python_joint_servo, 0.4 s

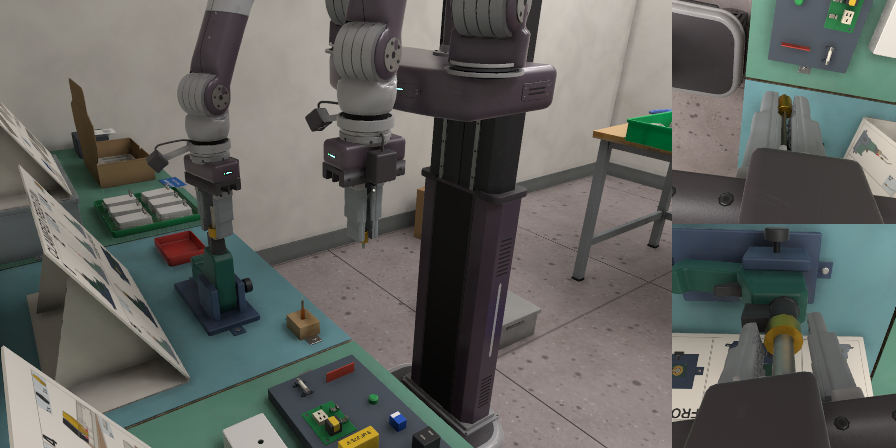R joints -25 58 19 74 0 29 -167, 479 5 183, 0 0 -100, -21 98 0, 36. L joints 19 26 32 104 1 18 69, 382 301 267, 0 -1 -100, 100 0 0, 11. Torso joints 870. Base. Camera 758 818 553, -50 -77 -40, -84 54 0
right.servo_j([-0.433, 1.013, 0.339, 1.284, -0.002, 0.500, -2.922])
right.gripper.move(0.036)
left.servo_j([0.337, 0.458, 0.565, 1.812, 0.022, 0.307, 1.212])
left.gripper.move(0.011)
torso.move(0.870)
base.move(0.000, 0.000, 0.000)

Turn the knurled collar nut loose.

right.servo_j([-0.435, 1.015, 0.341, 1.280, -0.006, 0.503, -2.609])
left.gripper.move(0.000)
